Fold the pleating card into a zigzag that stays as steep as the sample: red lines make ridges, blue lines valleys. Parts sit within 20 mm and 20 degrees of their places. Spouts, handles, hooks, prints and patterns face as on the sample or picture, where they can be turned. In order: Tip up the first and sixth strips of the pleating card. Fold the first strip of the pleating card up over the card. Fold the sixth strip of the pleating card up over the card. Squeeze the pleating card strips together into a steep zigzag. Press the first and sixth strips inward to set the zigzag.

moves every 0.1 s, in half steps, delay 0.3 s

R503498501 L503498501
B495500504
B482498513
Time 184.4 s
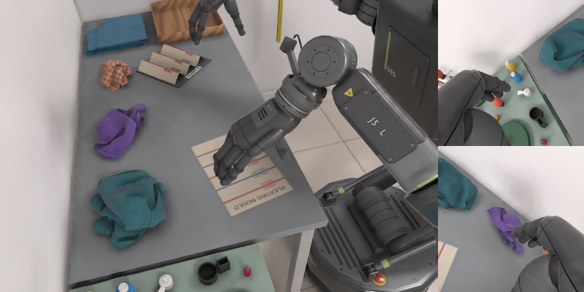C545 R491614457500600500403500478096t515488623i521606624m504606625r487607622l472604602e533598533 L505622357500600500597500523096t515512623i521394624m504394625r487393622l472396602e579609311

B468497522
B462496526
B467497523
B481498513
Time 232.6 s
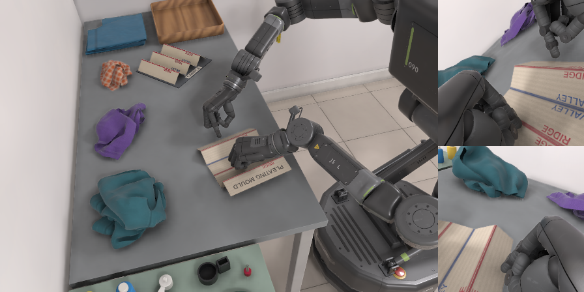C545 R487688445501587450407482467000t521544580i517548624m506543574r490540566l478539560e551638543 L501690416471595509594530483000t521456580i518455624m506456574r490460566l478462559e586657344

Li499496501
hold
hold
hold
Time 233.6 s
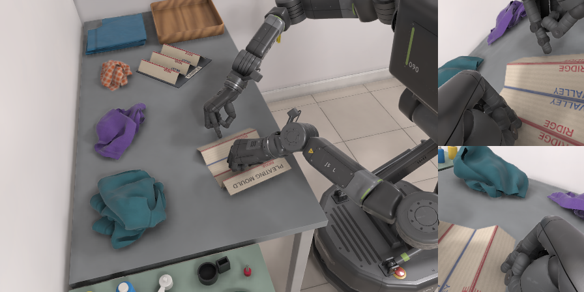C545 R487688445501587450407482467000t521544580i517548624m506543574r490540566l478539560e551638543 L501691416477597511594525475000t521456580i518455624m506456574r490460566l478462559e585653343

R506498491497500499500 Li499493502
R512498478
R517498468496498498500 Li498492502
R516500466494498499500
R519504467496498498500
R522508460495498496500
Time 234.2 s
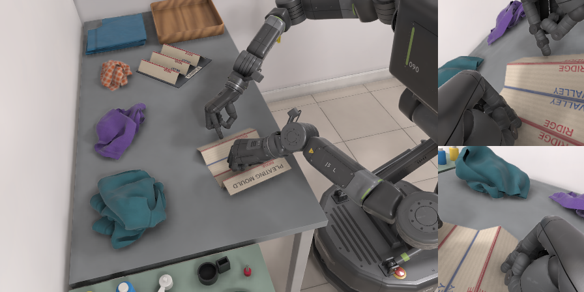C545 R488688443501586449407482467000t521544580i517548624m506543574r490540566l478539560e551639542 L501691416477597510594525475000t521456580i518454624m506456574r490460566l478462559e585653343

R524510456497498495500e490516480
R524514459497498495500e491516482 Li498491503
R516502466495500496500i500501500e495514484
R515494472493500497500e497512488
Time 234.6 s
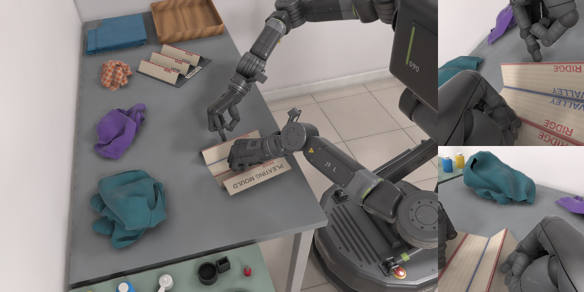C545 R491685438501584445407481468000t521544580i517546624m506543574r490540566l478539560e550641540 L501691416477597510594525475000t521456580i517454624m506456574r490460566l478462559e585653343

R517496470492500495500
R515502472492500495500i499503501 Li499493502
R513506473493500497500i499504501
R511510479 Li499493502
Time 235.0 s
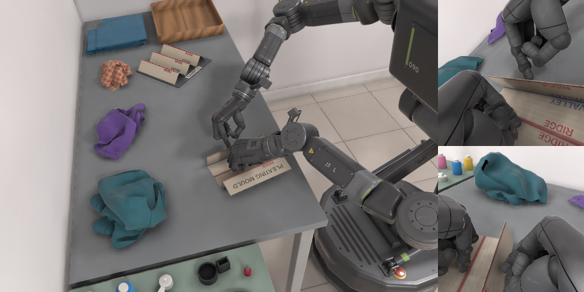C545 R494686431504582443407482468000t521544580i517548624m506543574r490540566l478539560e549644537 L501691416477597511594525475000t521456580i517453624m506456574r490460566l478462559e585653343

R508512483 Li498491503
Ri501497499 Li498492502
Ri501496499
R502496499503500501500 Li498492503
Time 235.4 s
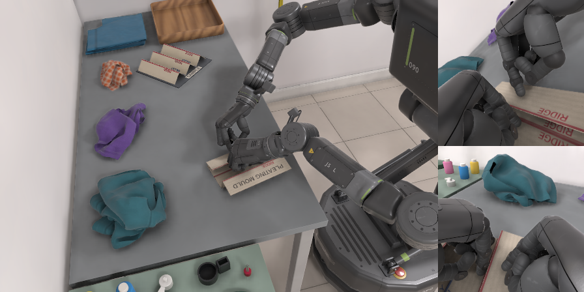C545 R497687425506579439407483469000t521544580i517551625m506543574r490540566l478539560e549648534 L501691416477597511594525475000t521456580i517453624m506456574r490460566l478462559e585653342

R502488496506500501500i500497499 L503510498i498491503
R505476492507500503500i499501500 L503496498i498493503
R506468494509498504500i499501500 L503478498501494497500
R509464499513494499500i500501500 L510458496503484493500
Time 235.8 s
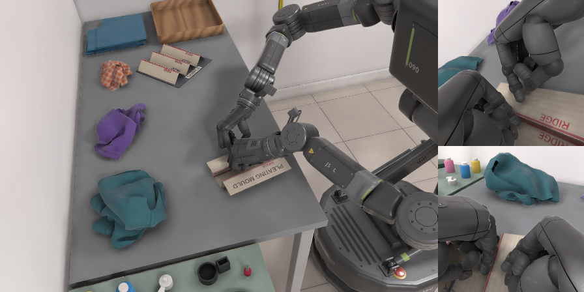C545 R498688424506580440407483468000t521544580i518548624m506543574r490540566l478539560e548648533 L501691416477597511594525475000t521456580i517452624m506456574r490460566l478462559e585653342

R513464506516492495500 L519450497505474490500i501504499
R516468511518490491500i501496499 L525454498509470487500i501505499e488486507
R518474514519490488500i500499500 L527460497510470486500
R518478514520490490500 L526466496512468485500i500503499
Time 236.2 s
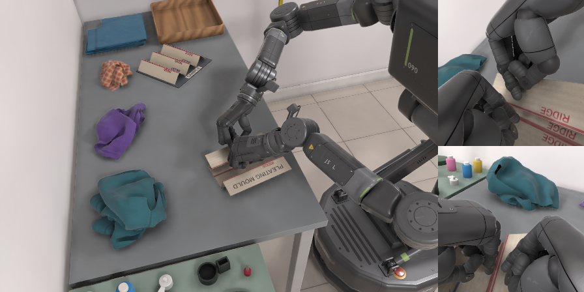C545 R498683424506583445407485466000t521544580i517549624m506543574r490540566l478539560e546645533 L502687415480597510595522480000t521456580i516447626m506456574r490460566l478462559e584652342

R515482516518492491500 L528474492514468484500
R513484520519492493500i500501501 L531478490514470482500
R513486525519494493500 L534482486514472482500
R513486528519494493500 L535486485517472482500
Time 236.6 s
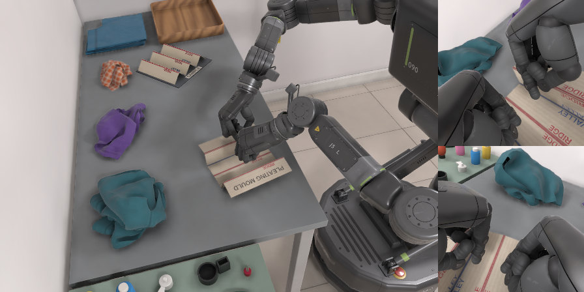C545 R502678427516589457409496458000t521544580i517547624m506543574r490540566l478539560e543637533 L507679415487598513599513503000t521456580i517451625m506456574r490460566l478462559e582650344

R510488531519494493500e496474505 L538490481517472482500
R509492537519494493500e498474508 L541492479519472481500
R508494531516496495500 L535494480515478483500
R505496516 L520496490508488490500
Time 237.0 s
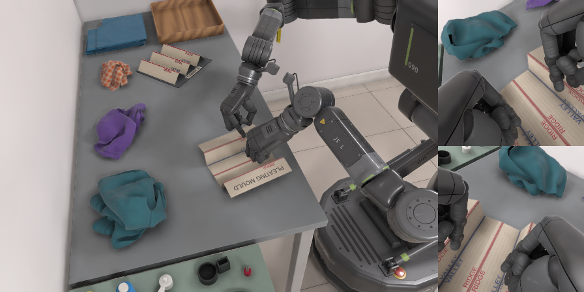C545 R505675434523593472412508454000t521544580i517548625m506543574r490540566l478539560e542631533 L515675412496597524596497528000t521456580i517452624m506456574r490460566l478462559e583651343

hold
hold
hold
Lt500500502i500497501
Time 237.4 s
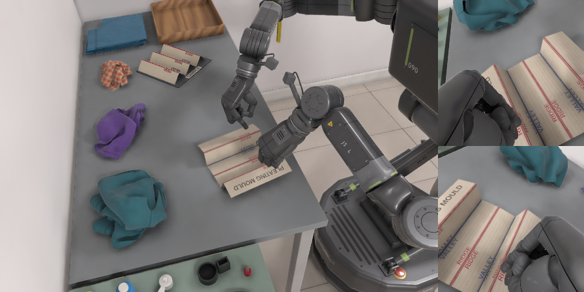C545 R506674439527594481413515453000t521544580i517548625m506543574r490540566l478539560e542628535 L521674409502595532591485539000t521456580i517452624m506456574r490460566l478462559e585653342

Lt499501516i499484504m500500510
Lt497516537i500468505m499492530
Lt495544541i502453500m499464546l501499500
Lt496550526i505459496m500441538
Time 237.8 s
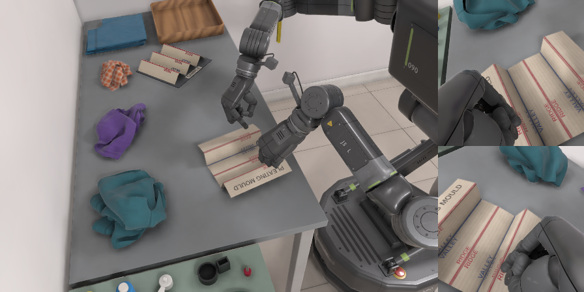C545 R506674439527594481413515453000t521544580i517548625m506543574r490540566l478539560e542628535 L521674410502595532591485539000t521456585i517447626m506457577r490460566l478462559e585653342

Lt497540506i505475496m501448519
Li504489497m501473502
Lt499508498i503496499m501490499
hold
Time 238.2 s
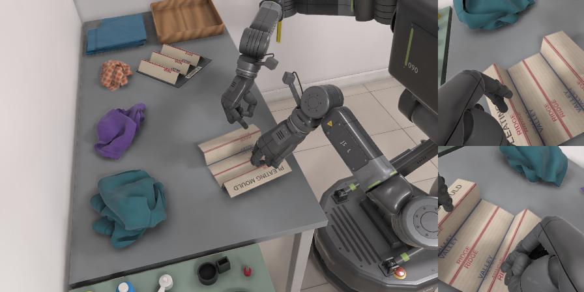C545 R506674439527594481413515453000t521544580i517548625m506543574r490540566l478539560e542628535 L521674410502595532591485539078t516500626i520401626m505412625r490460566l478461559e585653342

hold
Rt500500501i500501501
Rt500499513i499513503m500500508
Rt497486535i501528505m499508529
Rt495459542i502546502m499535546
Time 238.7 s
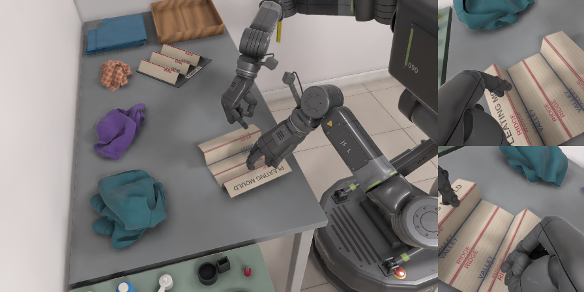C545 R506674439527594481413515453000t521544580i517548625m506543574r490540566l478539560e542628535 L521674410502595532591485539096t515512623i524394624m506394625r490460566l478461559e585653342

Rt495447528i504542499m500557540
Rt497460509i503531495m501546521
Rt499480498i504516496m501531504
Rt500493498m501513500l501500500
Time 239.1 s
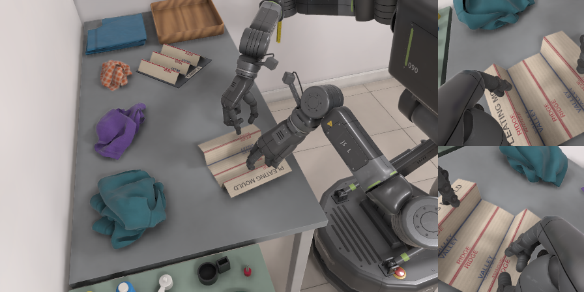C545 R506674439527594481413515453038t517520622i519583629m505562615r490540566l478539560e542628535 L521674410502595532591485539096t515512623i524394624m506394625r490460566l478461559e585653342

Rt500496499
Ri501500500
R506500501501500502500 L506502498
R510506505505500504500 L512510497497500499500
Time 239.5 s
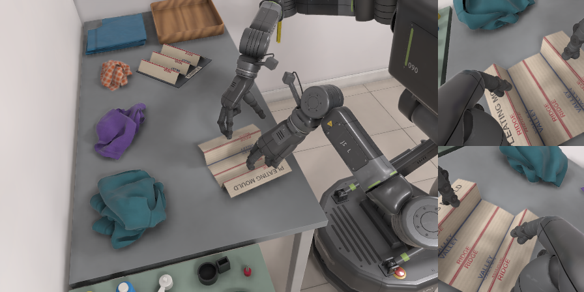C545 R506674439527594481413515453096t515489623i523606624m506605626r490540566l478539560e542628535 L521674410502595532591485539096t515512623i524394624m506394625r490460566l478461559e585653342

R513514506508500505500 L515516498493500497500e502498496
R511518503509500504500 L512520500491500496500
R506518501509500504500 L506518498491500496500
R499514506509500504500 L504514495492500495500
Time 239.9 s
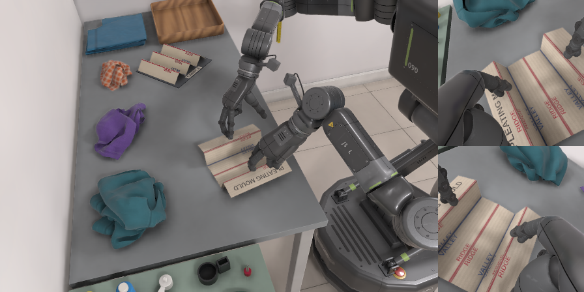C545 R507675440525595483413515453096t515488623i524606624m507606626r490540566l479539560e542628535 L522676409502595531591485539096t515512623i524394624m506394625r490460566l478461559e585653342

R496510509509500504500m500501499 L505510490492500495500
R496510512508500505500 L507508489492500495500m500499500
R496510512508500505500 L507508489493500497500
R496510512 L507508489
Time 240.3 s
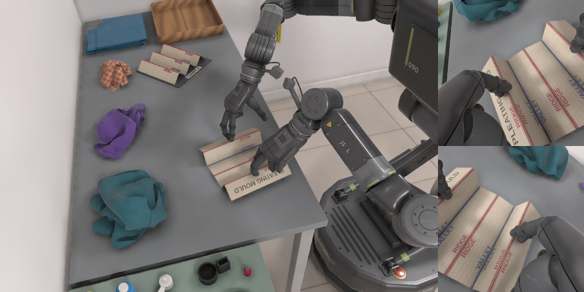C545 R507679442523597490412516454096t515488623i524606624m506606626r490540566l479539560e542629534 L523680408506597524590485541096t515512623i524394624m506395625r490460566l478461559e585653343

R496510509497500499500 L508510490503500501500
R498508508487500494500 L506508491513500506500
R501504502483500492500 L503504498518500510500
R504498495489500493500 L500500504
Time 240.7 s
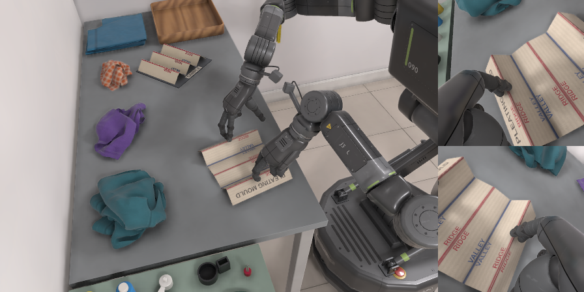C545 R506682444521598493412515455096t515488623i524606624m506607625r490540566l479539560e542629534 L524682406507597521590485541096t515512623i524394624m506394625r490460566l478461559e585653342

R509496487m500500501 L496496512m501500501
R510494482m501499501 L493494516
R510496482 L493496516502502499500
Rm503500501
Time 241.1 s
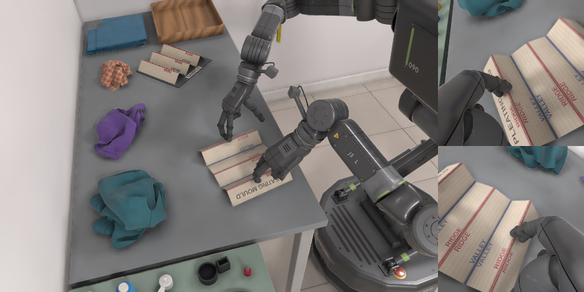C545 R506682444525596484413515454096t515488623i524606624m505607625r490540566l479539560e545631537 L525682406502596529590486540096t515512623i524394624m505394625r490460566l478461559e590656339

R507500493 Lm503499500
hold
Rm503501500
Rm503500500
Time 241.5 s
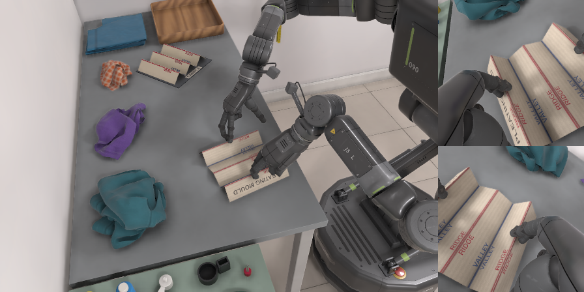C545 R507681442524596484412514454096t515488623i524606624m505606625r490540566l479539560e544631536 L523681408502596529590486540096t515512623i524394624m505394625r490460566l478461559e588655341

Rm503501500 Lm503499501
Rm503501500
hold
hold
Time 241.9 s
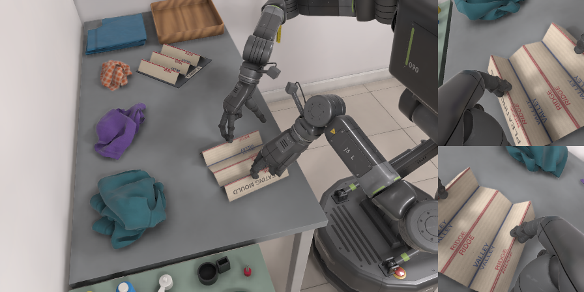C545 R507681442524596484412514454096t515488623i524606624m506606625r490540566l479539560e544631536 L523681408502596529590486540096t515512623i524394624m506394625r490460566l478461559e588655341

R510504489494498494500 L499506510510502501500m503498500
R513506483487498491500 L497506514517502504500
R515508479484498489500 L495508518519504507500
R515510479484496489500m503501501 L494508520519504507500
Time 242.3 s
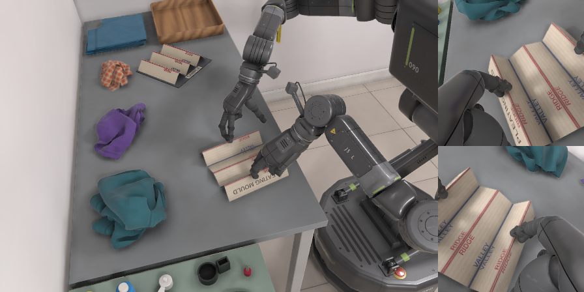C545 R507681442524596483412514454096t515488623i524606624m506606625r490540566l479539560e544631536 L523681408501596529590486540096t515512623i524394624m506394626r490460566l478461559e588655341

hold
R506506494497498495500 Li498501500
Ri498499500 L502506503
R505504497i497499500 L502506503i497501500m502501500
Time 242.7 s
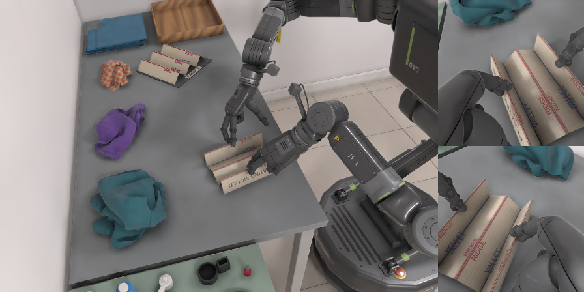C545 R509681438529592472413513452096t515488623i525606624m506607625r490540566l479539560e545633537 L521681411495592540591488538096t515512623i525394624m507392625r490460566l478461559e591658340

hold
R505504497502498496500 L502504503
R504496500506500498500i496500500 L504498502498502494500i496501501m502501501
R502490503513500501500m502500500 L506490498492504491500
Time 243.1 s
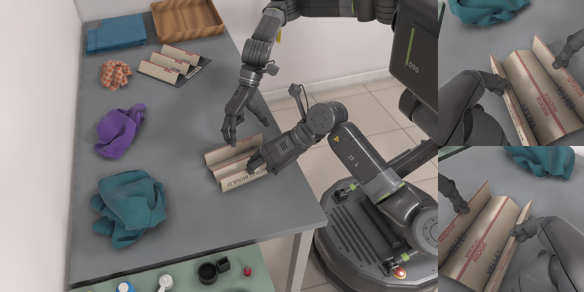C545 R509681438529591471413512452096t515488623i525606624m507607626r490540566l479539560e545633537 L521681412495591540592488538096t515512623i525394624m506393625r490460566l478461559e591659340

R500486507517500504500 L506486494486504490500m502502501
R498486508516500507500 L508486490485502491500
R500488507514500508500 L508490490486500492500e481476503
R500490507514500508500i499499500 L506492491487500494500
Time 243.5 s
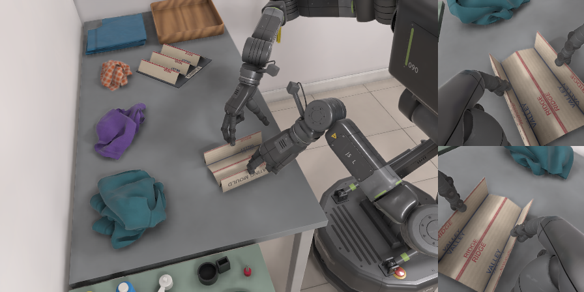C545 R508680439528593478413515454096t515488623i523606624m507607626r490540566l479539560e544632536 L522680411500594535592486538096t515512623i523396625m507394626r490460566l478461559e588657341

Li499498499m502500499
Ri499499500 Li500497499
Ri499498500
Ri499497501m501500499 Li500496498
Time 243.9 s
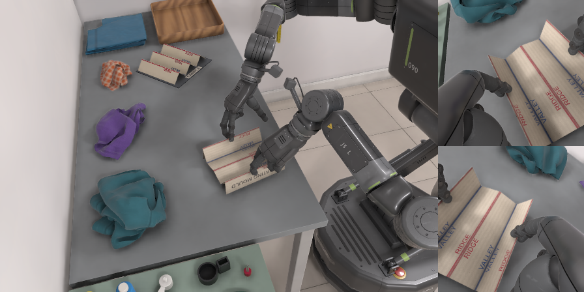C545 R508679441523596486412515455096t515488623i523605624m507607626r490540566l479539560e543630535 L523679409504596527591485539096t515512623i522397625m507395626r490460566l478461559e585653342

Ri499495501 Lm500499500
Ri500495502 Li501499500m498499500
Ri500494502
R503500498i500494502 L502498499
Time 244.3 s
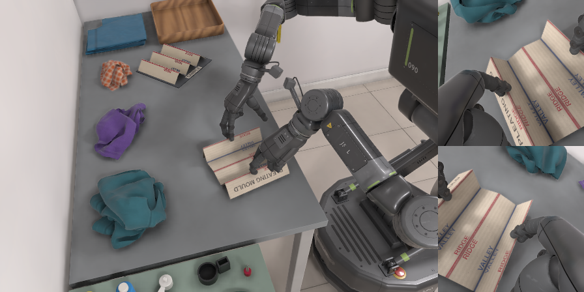C545 R508679441523596486412515455096t515488623i523603625m507606625r490540566l479539560e543630535 L523679409504596527591485539096t515512623i522396625m508394625r490460566l478461559e585653342

Ri499496501m500501500
Ri500503499
Ri501508498
Ri501509498
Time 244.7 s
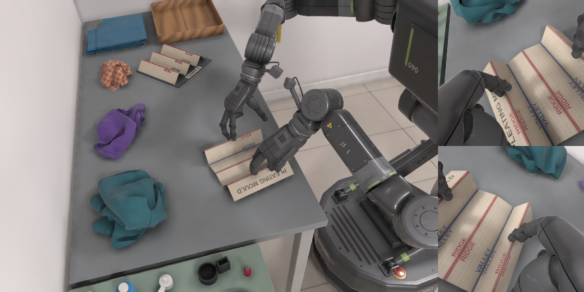C545 R508679441523596486412515455096t515488623i523596627m507606625r490540566l479539560e543630535 L523679409504596527591485539096t515512623i523394624m506394625r490460566l478461559e585653342

Rm500500501
hold
R501498502503498501500 L503500498499498498500
R500500504503494501500 L506504494497496499500
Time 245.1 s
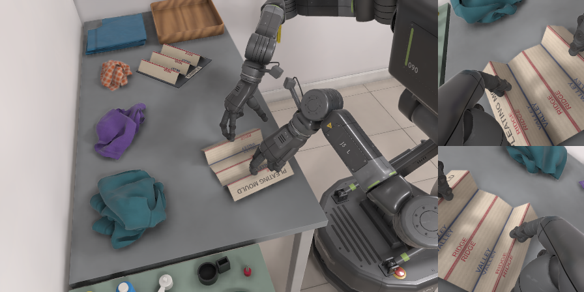C545 R508679441523596486412515455096t515488623i524605625m507606625r490540566l479539560e543630535 L523679409504596527591485539096t515512623i523394624m506394625r490460566l478461559e585653342

R497504507506494501500m499500500e497492499 L508508490494496499500
R496510509507498503500 L508510490493498497500
R496512509507500503500 L506510491495498496500
R497514511504500502500 L506512491
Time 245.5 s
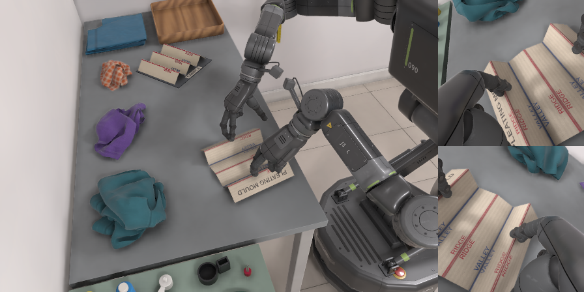C545 R507679442523597488413515453096t515488623i523604625m507607626r490540566l479539560e543630535 L523680408504597526590485541096t515512623i523394624m506393625r490460566l478461559e585653342

R497512507497500499500m501500500 L504512495503500501500
R502508499490500495500 L501506502510502505500
R506504491489500493500i500502499m501500500 L498502508513500506500
R510502486491500494500 L496500512510500505500
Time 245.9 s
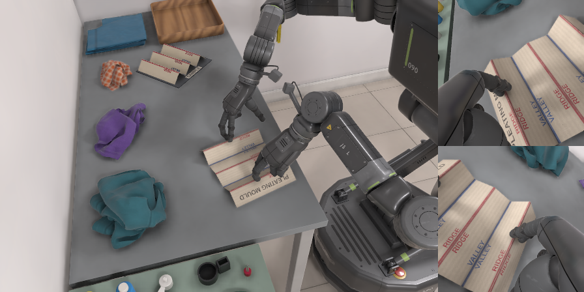C545 R506682444521597491413515453096t515488623i524604625m506607625r490540566l479539560e543629535 L524682407506597523589485542096t515512623i523394624m506393625r490460566l478461559e585653342

R511500484 L494500513
R511498484496498498500m501500500 L493498511504500502500
R509496487496500498500i500504499 L496496509504500502500
hold
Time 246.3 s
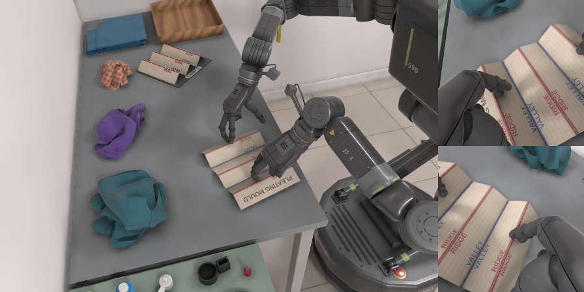C545 R507683443525596484413515453096t515488623i524603625m506606625r490540566l479539560e544631536 L523683409502595530590485541096t515512623i523394624m506393625r490460566l478461559e588656341

Ri500503499
R502498499
hold
hold
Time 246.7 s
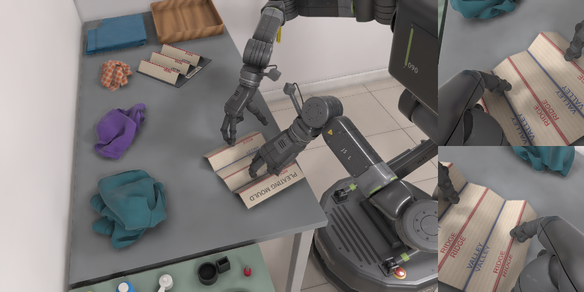C545 R508683441526595483413515452096t515488623i524606624m507607625r490540566l479539560e544631536 L522683411502595531590485540096t515512623i523394624m506393625r490460566l478461559e587656342

R499494498500494500500 L504490500500494500500
R497488499501484502500m499500500 L507478503497486499500
R500484500501484502500 L516470499497486499500
R506486498501492502500 L526474486
R511488498 L534484476
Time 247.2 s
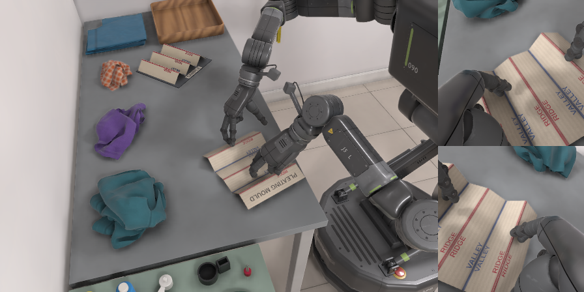C545 R507682441527595484416515448096t515488623i524606624m507606625r490540566l479539560e543631536 L523681411500595531588485545096t515512623i523394624m506393625r490460566l478461559e586656344

R511492498 L537496472e524496471
R507494500 L530506476
R508498502 L521512484
L512512493
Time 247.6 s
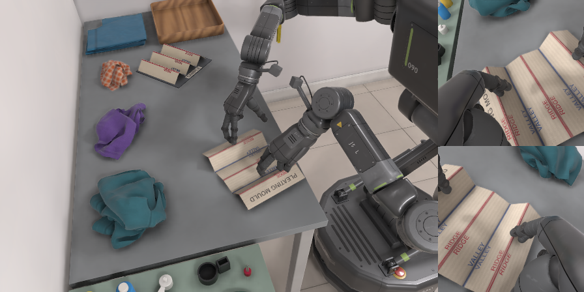C545 R509680441527595486418515445096t515488623i524606624m506606625r490540566l479539560e543630536 L528678408499595530587485548096t515512623i523394624m506393625r490460566l478461559e587655341

R503498501
L503500501
hold
hold
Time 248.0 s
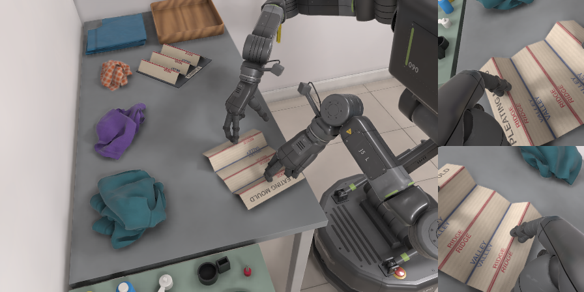C545 R509680441527595486418515445096t515488623i524606624m506606625r490540566l479539560e544630536 L531680405500595530587485547096t515512623i523394624m506393625r490460566l478461559e592656337

hold
R501500509502502511500 L511502491490498504500
R497506521503504519500 L522506482483496506500
R494516528502504522500 L526514477479496508500
R493522526500504519500 L522522479482496509500
R497522514501502513500 L511524488487498506500
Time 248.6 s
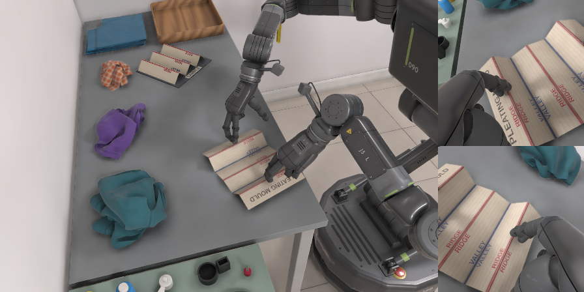C545 R509680442524596486417513445096t515488623i524606624m506606625r490540566l479539560e544630537 L532680404499596528587487548096t515512623i523394624m506393625r490460566l478461559e592656337

R501520502503500508500 L502520496
R504518495 L499518503496500498500
R507516493 L499516506
R508510490 L496510509501500502500
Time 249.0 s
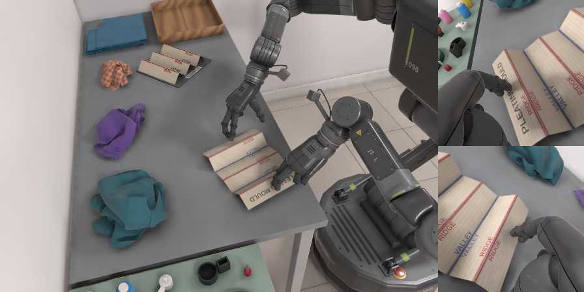C545 R507684447511599487415502448096t515488623i524606624m506606625r490540566l479539560e548631541 L536685400493598516586498551096t515512623i523394624m506393625r490460566l478461559e594657336

R509504487496500498500 L495504510505500504500i501501500
R512502485495500496500i501499500 L494502513507500503500
R512502485494500494500i502498501 L494502513507500503500i503502501
R510502489i503497501 L496502509506502501500i503503501
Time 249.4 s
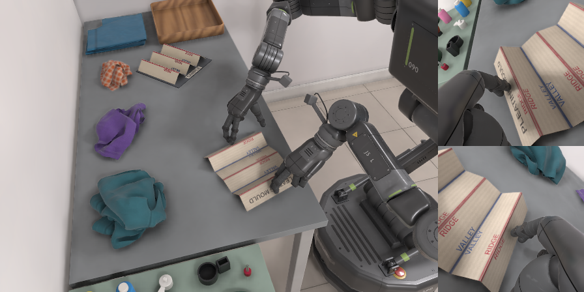C545 R508688446509599487415501448096t515488623i523607624m506606625r490540566l479539560e548633540 L535688401493599514586499552096t515512623i522393624m506393625r490460566l478461559e593658337

L499502506
Ri504496502 Li504505502
Ri504495502
R505502497 Li504505502
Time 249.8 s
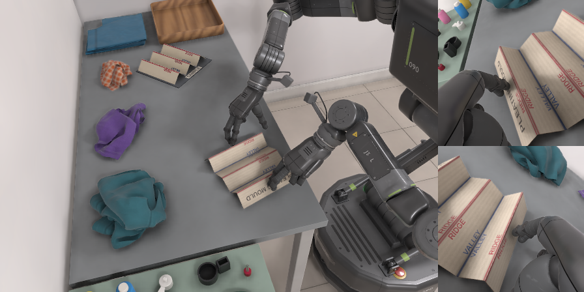C545 R509688444510598483414500449096t515488623i522608623m506606625r490540566l479539560e548634540 L534688403489598517585500552096t515512623i522391623m506393625r490460566l478461559e594660338

Ri503495502 Li503506502
hold
Ri502495502
Ri502494502 Li503506502
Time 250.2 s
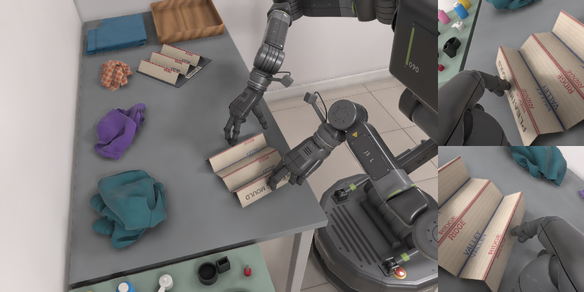C545 R509687443510598483414500449096t515488623i524608624m506606625r490540566l479539560e548634540 L533688403489598518585500552096t515512623i523392624m506393625r490460566l478461559e594660338

hold
R502502503496498493500 L507502496507502500500i503507502
R499502513488496489500 L511500488515504505500e530500469
R495498518483498485500i501494502 L514496484523504509500
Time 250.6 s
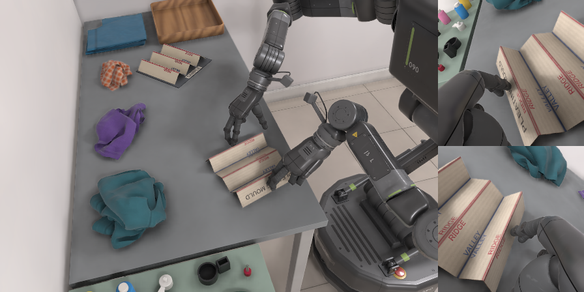C545 R509687443510598483414500449096t515488623i524607624m506606625r490540566l479539560e548634540 L533687403489598517585500552096t515512623i524393624m506393625r490460566l478461559e594660338

R493490516478498483500e518488524 L514490484525502513500i500503501
R493484511476500484500i499501500e516486521 L510486486526500515500i499498500
R495484510477500486500i498504499 L508486490523500514500i498496499
R499490506485500491500i498504499 L506490494516500511500i498496499
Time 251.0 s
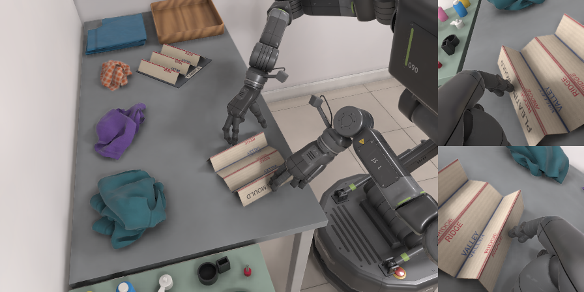C545 R508688445517595475415501448096t515488623i526602625m506606625r490540566l479539560e550634543 L534687402486595526586499551096t515512623i526399625m506393625r490460566l478461559e599660333

Ri499503499
hold
hold
hold
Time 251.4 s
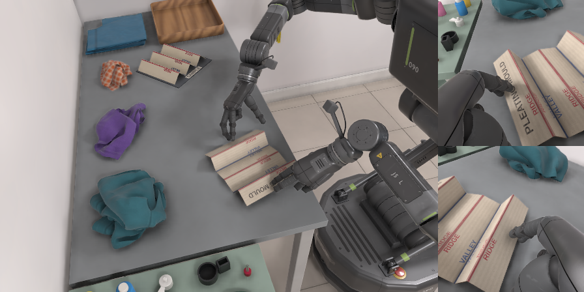C545 R507685447526589461415501447096t515488623i524604625m506606625r490540566l479539560e553632547 L536685400477589540586499551096t515512623i525396625m506393625r490460566l478461559e608661327

R510486486505500504500 L496488512495500496500
R516478476509500506500 L489478524491500494500
R517484475509500506500 L485486526491500494500
R513500483507500503500 L489502516493500497500
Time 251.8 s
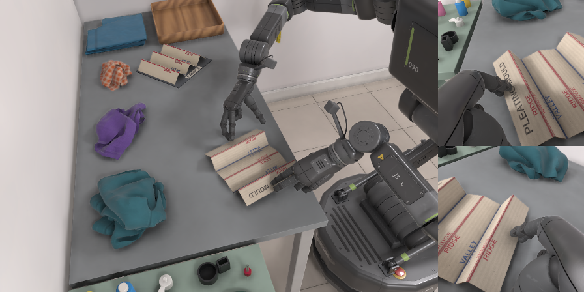C545 R507685447526588461415501447096t515488623i524606624m506606625r490540566l479539560e553632547 L536685400477588541586499551096t515512623i524394624m506393625r490460566l478461559e609661327

R508510490 L495512508
R503514498 L502514499
R503514501m501500500 L504512500
R503510498 L501510502
